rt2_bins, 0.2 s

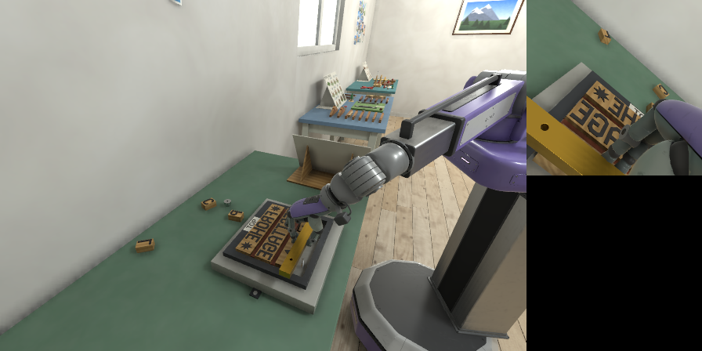R 629 364 93, 1 0 -100, 94 -34 1, 20, tips 15 27 122, 24 62 123, 5 62 123, -8 29 64, -17 31 57. Base. Camera 661 848 536, 11 -87 -48, -99 -12 -1

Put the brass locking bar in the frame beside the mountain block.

0 128 128 128 128 128 128 239 128 128 128 128 128 128 128 128 128 128 128 128 128 128 128 113 104 128
